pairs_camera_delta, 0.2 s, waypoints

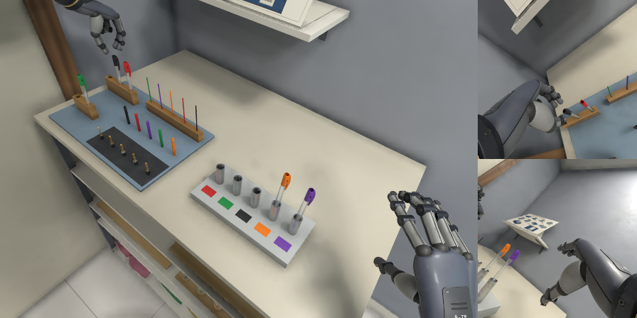R 227 112 432, -10 -37 92, 4 -93 -37, 96, tips 15 -12 123, 21 106 124, 4 106 125, -13 107 122, -28 104 102. L -349 -307 782, -8 69 72, -56 57 -61, 22, tips 15 -29 124, 24 -65 125, 6 -65 125, -10 -40 66, -22 -39 59. Base. Camera 553, 8 -68 -72

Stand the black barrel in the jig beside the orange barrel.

R: position x=+0 y=+0 z=+0 thumb thumb_x=+0 thumb_y=+0 thumb_z=+0 index index_x=+0 index_y=+0 index_z=+0 ring ring_x=+0 ring_y=+0 ring_z=+0 | L: position x=+0 y=-1 z=+0 rotation rx=+0.2 ry=-0.1 rz=+0.1 grip=+1 thumb thumb_x=+0 thumb_y=+0 thumb_z=+0 index index_x=+0 index_y=+0 index_z=+1 ring ring_x=+0 ring_y=+0 ring_z=+0 little little_x=+0 little_y=+0 little_z=+0 | base forward=+0 left=+0 turn_left=+0.0
